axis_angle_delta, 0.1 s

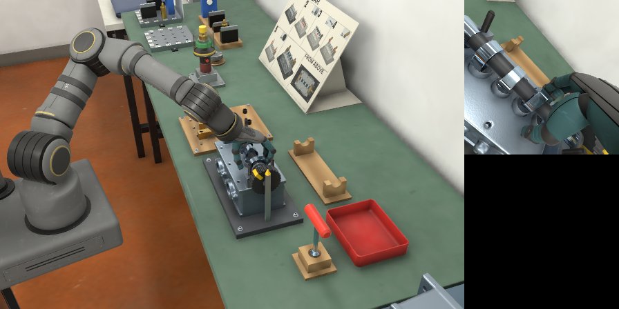R 483 -161 106, 0 2 -100, 98 -17 0, 46, tips 13 14 104, 20 74 104, 5 72 105. Base. Camera 54 -957 784, 35 73 -59, 89 -46 -4

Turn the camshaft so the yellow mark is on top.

position: -0.1 0.0 0.0; gripper: 3.8; thumb: 0.0 0.0 0.0; index: 0.0 -1.0 0.1; middle: 0.0 -0.7 0.1
